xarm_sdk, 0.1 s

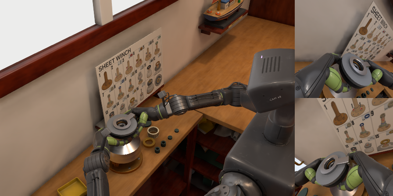R 536 5 151, 14 88 -45, 98 -18 -3, 64, tips 9 6 124, 22 86 125, 6 84 125, -10 41 57, -22 41 52. L 541 48 150, -11 -90 -43, -99 11 3, 66, tips 11 -6 124, 23 -87 125, 5 -86 125, -10 -41 57, -22 -41 52. Base. Camera -53 669 979, 47 -64 -61, -81 -59 0
right.set_servo_cartesian([535.6, 4.9, 150.5, -175.7, -62.9, 75.9])
right.set_gripper_position(570)
right.move_thumb(8.9, 5.8, 123.9)
right.move_index(22.4, 86.3, 125.2)
right.move_middle(5.8, 84.1, 125.1)
right.move_ring(-9.7, 41.0, 57.2)
right.move_little(-21.5, 40.8, 51.6)
left.set_servo_cartesian([540.7, 48.2, 149.5, 176.3, -64.4, -92.7])
left.set_gripper_position(583)
left.move_thumb(10.8, -6.0, 124.0)
left.move_index(22.7, -87.4, 125.3)
left.move_middle(5.4, -86.2, 125.1)
left.move_ring(-9.6, -41.4, 56.9)
left.move_little(-21.7, -41.4, 51.6)
base.move(0.0, 0.0, 0.0)

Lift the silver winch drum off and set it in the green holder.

right.set_servo_cartesian([536.0, 9.7, 178.5, -176.7, -63.6, 77.4])
right.set_gripper_position(442)
right.move_thumb(16.2, 37.6, 119.9)
right.move_index(22.7, 71.7, 124.3)
right.move_middle(6.4, 69.8, 122.2)
right.move_ring(-10.6, 41.7, 56.7)
right.move_little(-21.4, 41.5, 51.2)
left.set_servo_cartesian([538.6, 42.5, 176.5, 177.1, -65.0, -94.1])
left.set_gripper_position(452)
left.move_thumb(20.8, -36.0, 120.0)
left.move_index(22.7, -71.3, 124.4)
left.move_middle(6.2, -70.6, 122.4)
left.move_ring(-10.6, -42.4, 55.9)
left.move_little(-21.4, -41.4, 51.3)
base.move(0.0, -0.2, 0.0)
